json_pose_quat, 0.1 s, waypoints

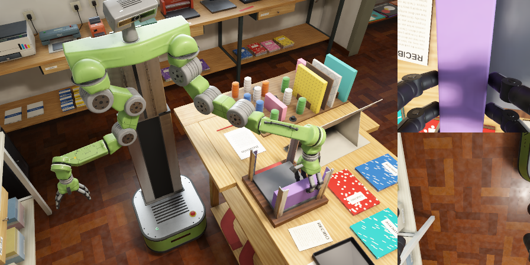R 128 -473 806, 2 -14 -99, 0 99 -14, 126, tips 18 -74 147, 18 74 147, -18 74 147, -18 -74 147. L 644 493 1002, 17 0 -98, -98 -1 -17, 45, tips 18 31 145, 18 -31 146, -18 -31 146, -18 31 146. Base. Camera 1173 -167 2070, -67 25 -70, 40 92 -6
{"right": {"position": [0.128, -0.473, 0.806], "rotation": [0.012, -0.001, 0.998, -0.068], "gripper": 0.126, "thumb": [0.018, -0.074, 0.147], "index": [0.018, 0.074, 0.147], "middle": [-0.018, 0.074, 0.147], "ring": [-0.018, -0.074, 0.147]}, "left": {"position": [0.644, 0.493, 1.002], "rotation": [0.062, -0.707, 0.702, -0.061], "gripper": 0.045, "thumb": [0.018, 0.031, 0.145], "index": [0.018, -0.031, 0.146], "middle": [-0.018, -0.031, 0.146], "ring": [-0.018, 0.031, 0.146]}, "base": [0.000, 0.000, 0.000]}

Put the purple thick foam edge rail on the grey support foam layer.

{"right": {"position": [0.128, -0.472, 0.806]}, "left": {"position": [0.645, 0.493, 1.001], "gripper": 0.060, "thumb": [0.018, 0.040, 0.145], "index": [0.018, -0.039, 0.146], "middle": [-0.018, -0.039, 0.146], "ring": [-0.018, 0.041, 0.146]}, "base": [0.001, 0.000, 0.000]}
